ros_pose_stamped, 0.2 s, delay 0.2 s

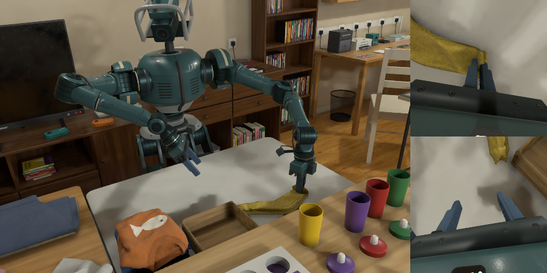R 449 -61 890, 22 52 -82, 92 -39 -1, 70. L 592 280 778, 4 -6 -100, -46 89 -7, 6. Base. Camera 1445 -393 1496, -85 32 -42, 37 93 -6
right_pose: {position: {x: 0.4493, y: -0.0610, z: 0.8896}, orientation: {x: -0.797, y: -0.526, z: -0.246, w: 0.166}}
right_gripper: {position: 0.0696}
left_pose: {position: {x: 0.5922, y: 0.2797, z: 0.7782}, orientation: {x: -0.237, y: 0.971, z: -0.033, w: 0.011}}
left_gripper: {position: 0.0061}
base: {forward: 0.0000, left: 0.0000, turn_left: 0.000}

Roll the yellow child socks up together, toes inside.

right_pose: {position: {x: 0.4495, y: -0.0609, z: 0.8895}, orientation: {x: -0.798, y: -0.526, z: -0.245, w: 0.166}}
left_pose: {position: {x: 0.5910, y: 0.2760, z: 0.8162}, orientation: {x: -0.237, y: 0.970, z: -0.044, w: 0.011}}
left_gripper: {position: 0.0065}
base: {forward: 0.0001, left: -0.0001, turn_left: 0.000}
